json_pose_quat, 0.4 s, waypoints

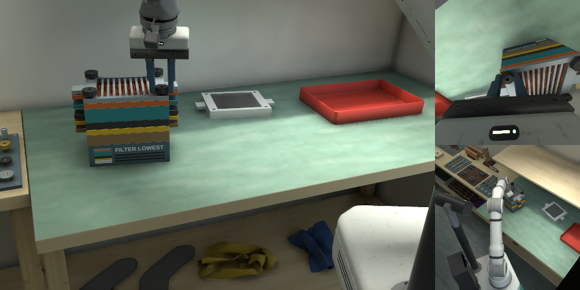R 385 543 973, 21 1 -98, -6 100 0, 27. Camera -539 426 1302, 90 0 -45, 1 -100 3
{"arm": {"position": [0.385, 0.543, 0.973], "rotation": [0.105, -0.031, 0.994, 0.003], "gripper": 0.027}}

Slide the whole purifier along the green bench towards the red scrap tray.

{"arm": {"position": [0.326, 0.421, 0.974], "gripper": 0.000}}
